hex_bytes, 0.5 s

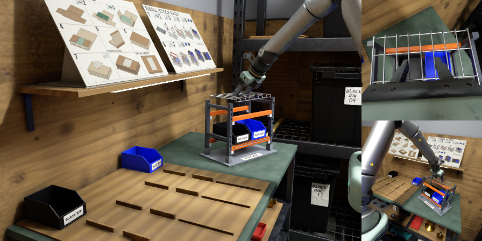R 263 201 1390, -37 79 49, 79 -1 61, 58. Base. Camera 1319, 0 22 97, 100 0 0

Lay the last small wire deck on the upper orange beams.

68C8109DC800800800913800800800
